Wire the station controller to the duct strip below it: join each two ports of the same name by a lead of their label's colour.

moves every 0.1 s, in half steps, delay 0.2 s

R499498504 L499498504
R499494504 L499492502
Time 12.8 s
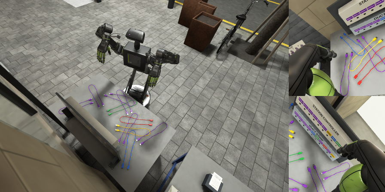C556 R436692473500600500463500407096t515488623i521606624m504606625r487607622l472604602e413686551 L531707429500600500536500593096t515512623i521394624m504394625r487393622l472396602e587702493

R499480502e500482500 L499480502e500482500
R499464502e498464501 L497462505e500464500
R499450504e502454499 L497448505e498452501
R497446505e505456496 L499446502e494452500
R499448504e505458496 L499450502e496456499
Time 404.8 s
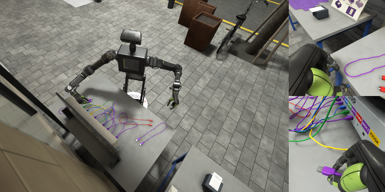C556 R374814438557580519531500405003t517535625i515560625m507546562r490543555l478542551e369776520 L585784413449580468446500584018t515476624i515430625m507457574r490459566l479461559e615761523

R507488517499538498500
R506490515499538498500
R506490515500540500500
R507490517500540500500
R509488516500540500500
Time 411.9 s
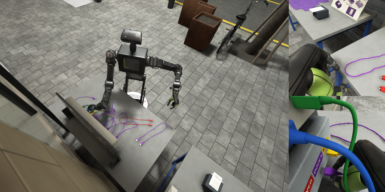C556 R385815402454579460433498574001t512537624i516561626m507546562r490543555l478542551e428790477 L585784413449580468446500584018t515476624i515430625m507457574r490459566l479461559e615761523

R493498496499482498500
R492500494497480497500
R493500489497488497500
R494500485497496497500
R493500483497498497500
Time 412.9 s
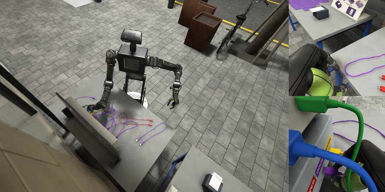C556 R384815402460580456428502570001t511538624i515562626m507546562r490543555l478542551e426792479 L585784413449580467446500584018t515476624i515430625m507457574r490459566l479461559e615761523

R499500502t504503499i501492497m500498507r500498504l501499503
R500500500498498501500t502493501i497501499m500498510r500498509l501498508
R502500501493496506500t501491501i492503499m499500507r500499506l501499505
R507502509491494511500t502492500i497503499m499500506
R508504514487494514500t501495500i498502499m500500502r500500502l500500502
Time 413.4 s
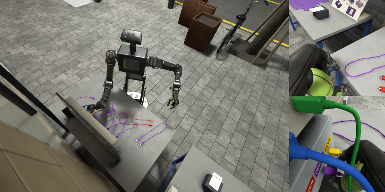C556 R384815402459578453427503568006t515532624i516563626m507544571r490541563l479540557e427794481 L585784413449580468446500584018t515476624i515430625m507457574r490459566l479461559e615761523

R507502517487494514500i499500500m500500502r500500502e493524535
R507504517487494514500t500501500m500500501r500500502
R506504515489494513500i500499500
R505502509492496508500l500499501
hold
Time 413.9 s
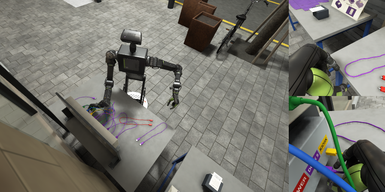C556 R386816405453567443423500564011t516528624i515565625m506544574r490541565l479540559e426800491 L585784413449580468446500584018t515476624i515430625m507457574r490459566l479461559e615761523

R499498502
Rt499504500i500496500
hold
Rt500504500
Rt500504500i500496500
Rt500504500i500496500
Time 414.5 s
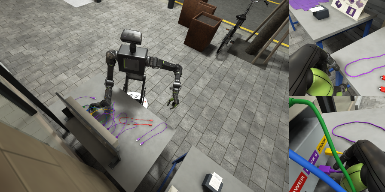C556 R387816405452565441422500563005t515532624i515561625m506544574r490541565l478539560e426800492 L585784413449580468446500584018t515476624i515430625m507457574r490459566l479461559e615761523

Rt500504500i501495500
Rt500504499i501495499
R498498501t502517494i503482493m500500497r500500498l501501498
Rt503528487i505472486r500500497
Rt502522490i504477489m500500497l501501497
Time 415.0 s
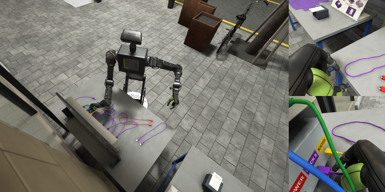C556 R386816405452565441423500563000t515537624i516556625m506544574r490541565l478539560e426800492 L585784413449580468446500584018t515476624i515430625m507457574r490459566l479461559e615761523

R498498501t503522490m500500497r500500497l501500497
R495498495t502522491m500500497r500500497
R493498489t502520491i503479490m500500497l500500498
R492496486500500500500t501519492i502480491m500500497r500500497l500500498
R488496480t502518493i503481492m500500497l500500498
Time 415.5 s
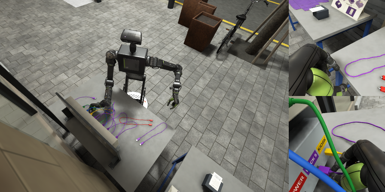C556 R386816405452566442423500563000t516539623i518555625m506544570r490541561l479539556e426800491 L585784413449580468446500584018t515476624i515430625m507457574r490459566l479461559e615761523

R488498478t502517494i503482493m500500497r500501497l500501498
R489498476t504516495m500500497l500501498
Rt504515495i503483493m500500497l500501498
Rt505512496i503484494m500501498r499501498
Rt504510497i502487496m500501498l500501499
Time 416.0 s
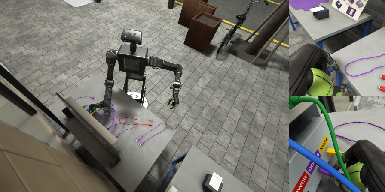C556 R386816404452566443423500564000t512540623i516556625m506544565r490541558l479540553e426799489 L586784414449580467446500584018t515476624i515430625m507457574r490459566l479461559e615761523

Rt504507498i502489497r499501499
Rt504506498i502490497
Rt503505499i501492498m500500501
Rt503503499i501493498m500499502r500500501l500500501
Rt503502500i501495499m500499503r500500502l501499502
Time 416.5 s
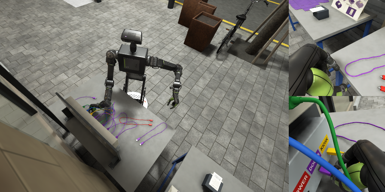C556 R386816404452566443423500564000t512540624i516556626m506545563r490542556l478542551e426798489 L586784414449580467446500584018t515476624i515430625m507457574r490459566l479461559e615761523

R485498481m500499504r500499504l501499503
R482494480t502501500i501496499m500500504r500499504l501499503
R482492480m500500504l501499503
R482494480m500500503r500499503
Ri501496499m500500503l500499502
Rr500500502
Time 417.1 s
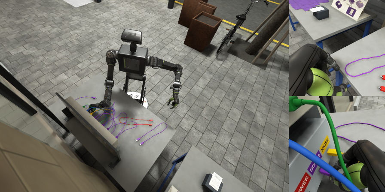C556 R385815403452566443423500564000t514539624i516556626m506544568r490541561l479540555e426798488 L586784413449580467446500584018t515476624i515430625m507457574r490459566l479461559e615761523

Rl500500501
R493498491t500499500i500499499m500500501r500500501l501500501
R496500499t501492501i500506500m500500502r500500502l501500502
R498500501t500486500i499512499l500500502
R498498501t500486500i499513500m500500502r500500502l500500502
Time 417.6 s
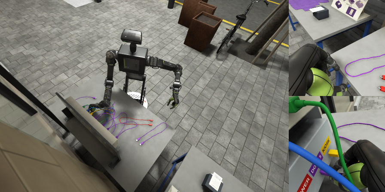C556 R385815403452566442423500564000t514539624i516557626m506544571r490541563l479539557e425799489 L585784413449580467446500584018t515476624i515430625m507457574r490459566l479461559e615761523

R488492518t500491500i499512500
R477484544i500505500
R469476562500494500500i500501500
R469470567499484498500i500499500e459524569
R469468562501474498500e449520578
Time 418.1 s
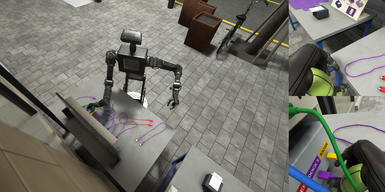C556 R382813409453566441422500563019t515524625i515571625m506544574r490541566l479539560e422802496 L585784412449580468446500584018t515476624i515430625m507457574r490459566l479461559e615761523

R475468552504466499500
R480468547504462499500
R481468545502462499500
R483468544502462499500
R483468544504462499500e442484574
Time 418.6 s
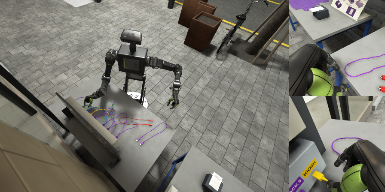C556 R376805423472568432408500539019t515524625i515570626m506544574r490541566l479539560e409805517 L585784413449580468446500584018t515476624i515430625m507457574r490459566l479461559e615761523

R483466544504462499500e438476575
R485466544504462499500
R487466543504462499500
R489466542502462501500
R489468542502462501500
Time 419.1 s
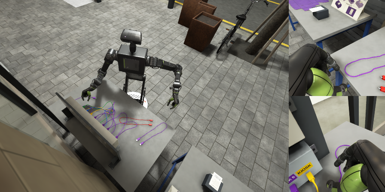C556 R373796434497571429400500505019t515524625i515570626m506544574r490541566l479539560e394799537 L585784413449580468446500584018t515476624i515430625m507457574r490459566l479461559e615761523

R491470544504462499500
R494470545504462499500
R496474545504462501500
R498482546502462501500
R503490547502462501500
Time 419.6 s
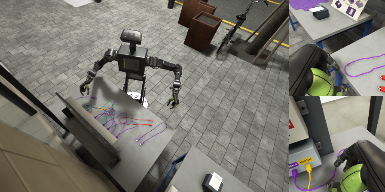C556 R372788446521573435405500470019t515524625i515570626m506544574r490541566l479539560e384786557 L585784413449580468446500584018t515476624i515430625m507457574r490459566l479461559e615761523

R506506544502462501500
R506524538502462501500
R505538528502462501500
R505546517503462503500
R507550511503462503500
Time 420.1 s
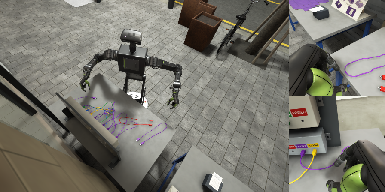C556 R374790458541575448421500438019t515524625i515570626m506544574r490541566l479539560e384775572 L585784413449580467446500584018t515476624i515430625m507457574r490459566l479461559e615761523

R506552507503462503500
R505550503503462503500
R506552500503460503500
R506552498501462504500
R505552496501462504500
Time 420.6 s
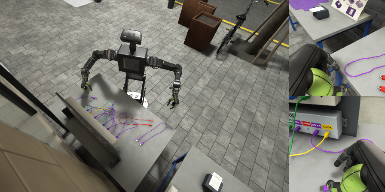C556 R377803461554578467448500415019t515524625i515570626m506544574r490541566l479539560e379769572 L585784413449580467446500584018t515476624i515430625m507457574r490459566l479461559e615761523

R505552496501464504500
R505550496501466504500
R503534497499478504500
R501512498499490502500
hold
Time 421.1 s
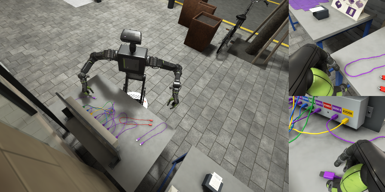C556 R378817461559579487478500402019t515524625i515570626m506544574r490541566l479539560e375772563 L585784413449580467446500584018t515476624i515430625m507457574r490459566l479461559e615761523

Re494492500
hold
R500500500
hold
hold
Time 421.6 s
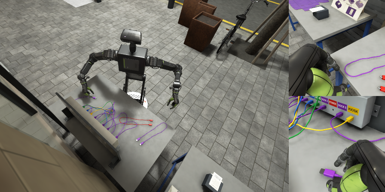C556 R378818461559580487480499402019t515524625i515570626m506544574r490541566l479539560e374771563 L585784413449580467446500584018t515476624i515430625m507457574r490459566l479461559e615761523

hold
R499502498
hold
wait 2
R505506488502500499500t500502500i500499500
R509516479t501512497i501489497m500500499r500500499l500500499
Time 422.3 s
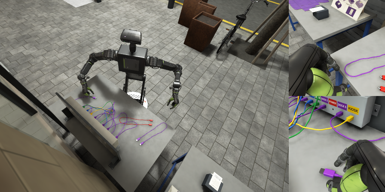C556 R378818461559580487480499402019t515524625i515570626m506544574r490541566l479539560e374771563 L585784413449580467446500584018t515476624i515430625m507457574r490459566l479461559e615761523

R505528482t500503500i500496500m500500501r500500501l501500500
R502534491500502500500t501513497i501488497m500500499r500500499l500500499
R501530498t499497501i499503501m500500501r500500501l501500500
R500520500t501509498i501491498m500500499r500500499l500500499
Rt499493502i499506502m500500501r500500501l500500501
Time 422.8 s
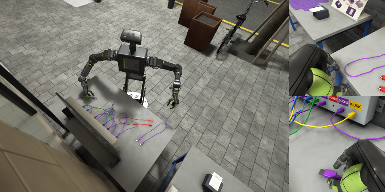C556 R380824458559580488480500402008t515531624i516564625m506544574r490541566l479539559e374774559 L585784413449580468446500584018t515476624i515430625m507457574r490459566l479461559e615761523

R500502500
Rt499493501i499506501
Rt498494501i499504501
Rt498503500i500497500
Rt499505500
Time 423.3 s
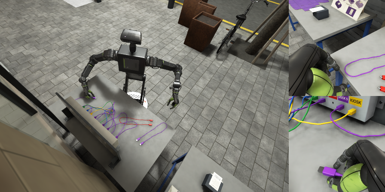C556 R380826458559580488479500402011t516529624i515565625m506544574r490541566l478539560e375775559 L585784413449580467446500584018t515476624i515430625m507457574r490459566l479461559e615761523

Rt499506500i500495500
Rt499506500i501495500
Rt498505500i500495500
Rt499502499i500498499
Rt500513496i502488496m500500499r500500499l501500498
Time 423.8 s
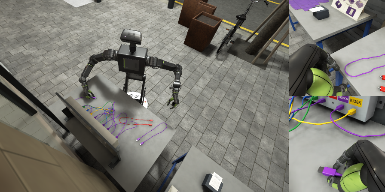C556 R380826458559580488479500402005t517533625i516561626m506544574r490541566l478539560e375775559 L585784413449580467446500584018t515476624i515430625m507457574r490459566l479461559e615761523

Rt501524490i504477490m500500497r500500497l501500497
Rt502531486i506471486
Rm500500497r500500497l501500497
Ri506471486m500500497r500500497
Rm500500497l501500498
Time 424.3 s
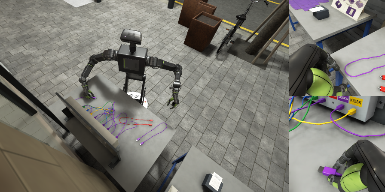C556 R380826458559580488479500402002t517535624i516560625m507544571r490541563l479539556e375775559 L585784413449580467446500584018t515476624i515430625m507457574r490459566l479461559e615761523

Rm500500497r500500497l500500498
hold
R498500501m500500497r500501497l500500498
R498494501
R500484500m500500497r500501497l500501498
R499468498t501522491i504477490m500500497
R500458500t500514495i503485495r500501498l500501498
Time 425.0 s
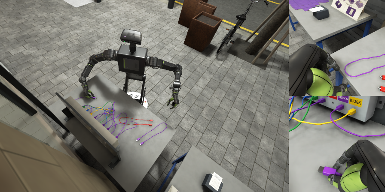C556 R380825458559580488479500402002t516535624i516560625m507544566r490541558l479539553e375774559 L585784413449580468446500584018t515476624i515430625m507457574r490459566l479461559e615761523

R500452500t500513496i501486495m500501498l500501499
R500452500t502513496r499501499l500501499
R500468500t503513496r499501499l500501500
hold
hold
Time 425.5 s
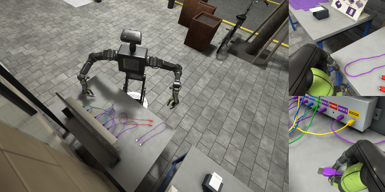C556 R380814458559580488479500402003t515534624i516560625m507545563r490542556l478541551e373770561 L585784413449580467446500584018t515476624i515430625m507457574r490459566l479461559e615761523

hold
B500502500
B502507500
B504514500
B506522500
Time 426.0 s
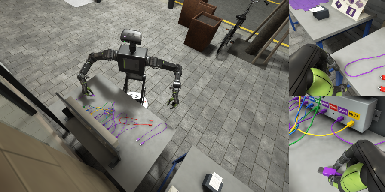C556 R380814458559580488479500402003t516534624i516560625m507545563r490543556l478541551e373770561 L585784413449580467446500584018t515476624i515430625m507457574r490459566l479461559e615761523

Rt503514495 B507529500
B509536501
B510543501
B512548501
B513553500
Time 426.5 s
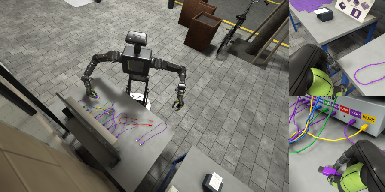C556 R394814452559580488480500402003t517534624i516560625m507545563r490543556l478541551e385770556 L599784407450580467446500584018t515476624i515430625m507457574r490459566l479461559e627761518

B514557501
B515560501
B516563501
B517566501
B517566501
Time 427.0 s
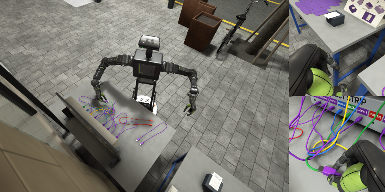C556 R426814438559580488480500402003t517534624i516560625m507545563r490543556l478541551e418770541 L631784394450580467446500584018t515476624i515430625m507457574r490459566l479461559e661761504

Rt499514495 B517567501
B516565500
B515564501
B515561501
B515558501
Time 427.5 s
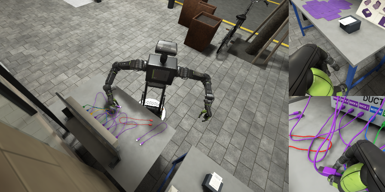C556 R456814424559580488480500402003t516534624i516560625m507545563r490543556l478541551e445770529 L662784381449580467446500584018t515476624i515430625m507457574r490459566l479461559e688761492

B514553500
B512548500
B510543501
B509537501
Rt501515495i504480493 B508530501
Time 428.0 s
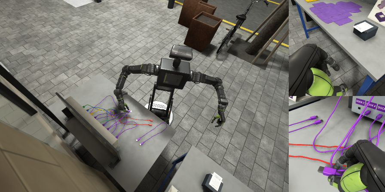C556 R484814412559580488480500402003t516535624i515561626m507545563r490543556l478541551e473770516 L690784369449580467446500584018t515476624i515430625m507457574r490459566l479461559e716761481

Rt501516494i504476491 B506523500
Rt501511497i503483495 B503516500
Rt501512496 B502508500
Ri503485495
hold
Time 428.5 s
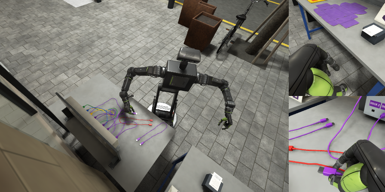C556 R497814407559580488480500402003t515535624i516561626m507545563r490543556l478541551e488770510 L703784364449580467445500584018t515476624i515430625m507457574r490459566l479461559e731761475

hold
hold
hold
hold
hold
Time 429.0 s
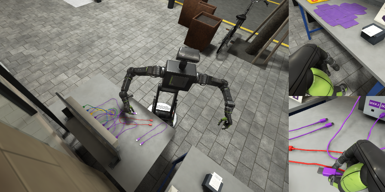C556 R496814407559580488480500402003t515535624i517560626m507545563r490543556l478541551e488770510 L702784364450580467445500584018t515476624i515430625m507457574r490459566l479461559e731761475

R498478501500516500500t502514495i501486495
R496458501500532500500
R494450502499540498500
R492450502499540498500
R489452499500540500500
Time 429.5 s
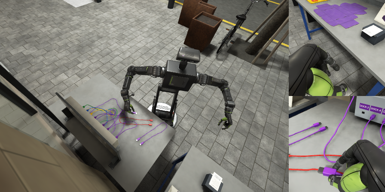C556 R496809407557580480466500406003t516535624i515560626m507545563r490543556l478541551e489768513 L702784364450580467445500584018t515476624i515430625m507457574r490459566l479461559e731761475

R487452497500540500500t502516495i503485495
R484454496501540498500t502514495i502486495
R482456495501540498500t502517494i503483494
R482458495499538498500t502516495i502485495
R479456493499538498500t501514495i502486495
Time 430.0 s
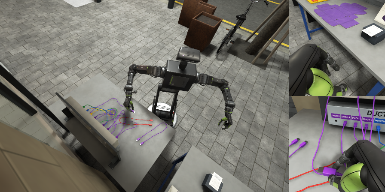C556 R491795406544579458431500427003t516535624i515560626m507545563r490543556l478541551e493769519 L702784364450580467445500584018t515476624i515430625m507457574r490459566l479461559e731761475

R479458493500540500500
R477460492500540500500t502516495i503484495
R476462490501540498500
R476462490501538498500
R474462488500538500500t502514496i502485495
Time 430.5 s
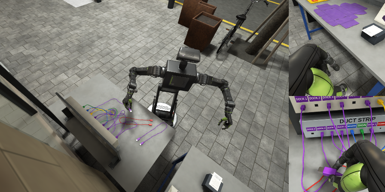C556 R485784404527579445410501457003t516535624i516561626m507545563r490543556l478541551e492773513 L702784364450580467445500584018t515476624i515430625m507457574r490459566l479461559e731761475

R472464489500540500500
R473464487500540500500e459470449
R473464487502538499500e454458446
R469466486502538499500e456450444
R469468486499540498500e458444445
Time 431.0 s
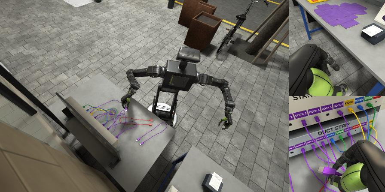C556 R477774400505579438400501492003t516535624i516561626m507545563r490543556l478541551e483768500 L702784364450580467445500584018t515476624i515430625m507457574r490459566l479461559e731761475

R469468484500540500500
R469472484500538500500
R471474485500534500500
R472478487500532500500e483450453
R472480489500530500500e496496449
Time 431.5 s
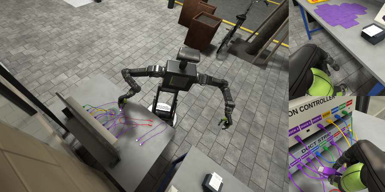C556 R468766396484578440404501527003t516535624i516561626m507545563r490543556l478541551e473750486 L702784364450580467445500584018t515476624i515430625m507457574r490459566l479461559e731761475

R475482486500528500500e505526443
R478484481500526500500e504516445
R480484481500524500500e495474458
R480486487500522500500e490446472
R479488491500520500500e492440477
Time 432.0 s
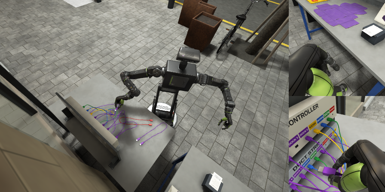C556 R461762393469578446414501551003t516535624i516561626m507545563r490543556l478541551e473749473 L702784364450580467445500584018t515476624i515430625m507457574r490459566l479461559e731761475

R483492490500518500500e494446479
R471492485498516501500e498458478
R442490468498512501500e501480475
R418500452500508500500
R412522445t501515494i502484494
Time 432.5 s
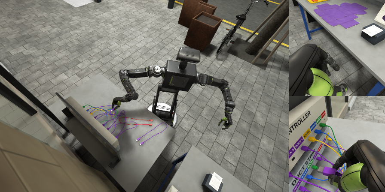C556 R451759388460578451424501564003t516535624i516561626m507545563r490543556l478541551e472737466 L702784364450580467445500584018t515476624i515430625m507457574r490459566l479461559e731761475

R418544444t502518493i503481493
R432562448t503522491i504478491
R449568456t503525489i505476489
R466560468t503527488i504473487
R482544480t503530486i505470485
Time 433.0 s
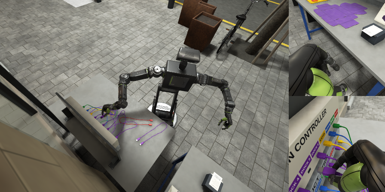C556 R431772375460578452425501566002t516536624i516560626m507545563r490543556l478541551e475742456 L702784364450580467445500584018t515476624i515430625m507457574r490459566l479461559e731761475

R493522491
Rt503528488i505472487
Rt503520492i503479492
Rt502513495i502486495m500500499l500501499
hold
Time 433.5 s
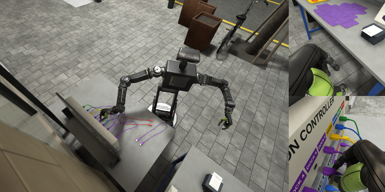C556 R429777372459578452424501566002t516536624i516560626m507545563r490543556l478541551e476744453 L702784364450580467445500584018t515476624i515430625m507457574r490459566l479461559e731761475

hold
R501496502l501500500
hold
hold
hold
R496494499510506497500
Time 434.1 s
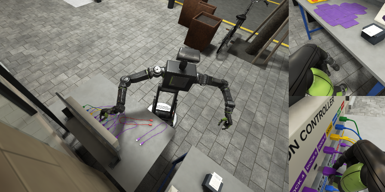C556 R429777372460578452424501565003t516535624i516561626m507545562r490543555l478542550e476744453 L702784364450580467445500584018t515476624i515430625m507457574r490459566l479461559e731761475

R493492496519510495500
R494494493515508496500
hold
R498498501
hold
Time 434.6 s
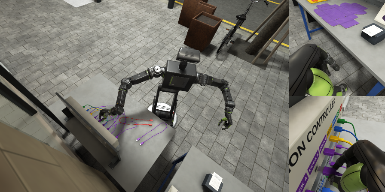C556 R427777371460583462428497569003t516535624i516561626m507545562r490543555l478542550e479744446 L702784364450580467445500584018t515476624i515430625m507457574r490459566l479461559e731761475

hold
hold
R501498498501500502500
R499498496
R496498495501500502500
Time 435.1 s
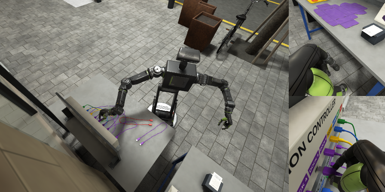C556 R427777371459583462428496569003t516535624i516561626m507545562r490543555l478542550e479744446 L702784364450580467445500584018t515476624i515430625m507457574r490459566l479461559e731761475

R495498495
hold
hold
Rt502517494i502483494m500500501
Rt502514495i502486495
